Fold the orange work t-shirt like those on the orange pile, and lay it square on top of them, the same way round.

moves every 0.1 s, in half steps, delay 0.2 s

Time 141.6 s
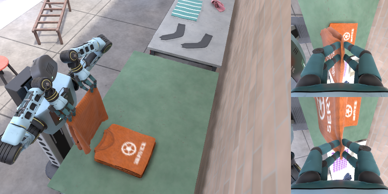C550 R410736410540591485585458467002t517494629i519511630m481513630r481496631e365711350 L429736460540591485585458468003t519515631i519496631m481497630r481515631e438712532

R502540508502500503500 L501540509502500503500
R502546508503498505500 L501548509503500505500
R503554510504498507500 L501554509504500507500
R504558507502498508500 L502558508502500508500e512522516
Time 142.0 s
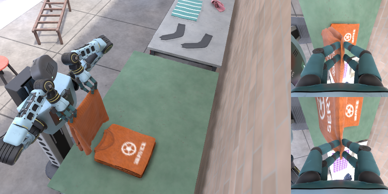C550 R410741411538591485585459468002t517494629i519511630m481513630r481496631e367712349 L429741461538591486586459468003t519515631i519496631m481497630r481515631e440714534

R507558505503500510500 L506556506503500510500
R510554501503500510500 L511554503503500510500
R520548498504500511500 L521548497504500511500
R530544492504500511500 L530546492504500511500
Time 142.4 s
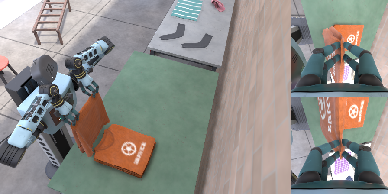C550 R412751412534593487587464468002t517494629i519511630m481513630r481496631e370714348 L430751462534593488587464467003t519515631i519496631m481497630r481515631e442718536

R540542486504500511500 L540542489504500511500
R546540483504500511500e520524491 L548540486504500511500
R548540484504500511500e521522492 L548538484504500511500
R548538484504502511500 L548538484504500511500
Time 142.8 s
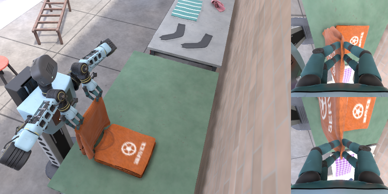C550 R417758411528596489590470467002t517494629i519511630m481513630r481496631e374718347 L435758460527596490590471467003t519515630i519496631m481496631r481515631e446723535

R550536483505502513500 L550536483504500511500e518522492
R552536479505500513500 L553536481504502511500e517520490
R554536478504500511500 L555534480504502511500
R556536477504500511500 L555536480504500511500m500539465
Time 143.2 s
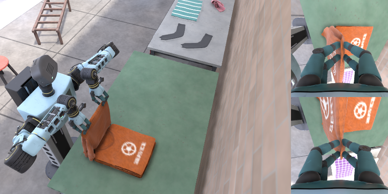C550 R425765408520598492592478466002t517494629i519511630m481513630r481496631e378721346 L443765457520598493592478466003t519514630i519496631m481496631r481515631e450727534

R555536480504500511500 L555538480504500511500
R553538481506500510500 L553540481504500511500
R553542481505500509500 L553542481503500510500
R551546480503500510500 L552544482503500510500
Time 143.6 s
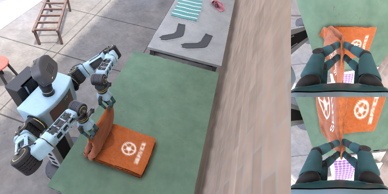C550 R434771405513599495593486466002t517494629i519511630m481513630r481496631e383726346 L453771454513599496593486466003t519514630i519495631m481496631r481515631e453731531

R551548480503500510500 L550548483503500510500
R547550482503500510500 L548550484503502510500
R544548484503500510500e528522509 L544548484502502508500
R540546486502500508500e526518508 L540546486502500508500e511516480
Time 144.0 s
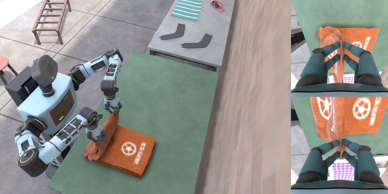C550 R443779401507600497594493466001t517494629i519511630m481513630r481496631e389730346 L461779451506600498594493466003t519514630i519495631m481496631r481515631e456735527

R532540488503502505500 L532540488501500506500
R526532489503502505500 L525532492502500503500
R518526492 L518526492502500503500
R513518495 L513520495
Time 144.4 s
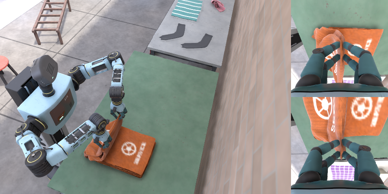C550 R449786399502600499594498465001t517494629i519511630m481513630r481496631e392733348 L468786449501600500594499465003t519514630i519495631m481496631r481515631e458738524

R507512496501500502500
hold
L500500500
hold
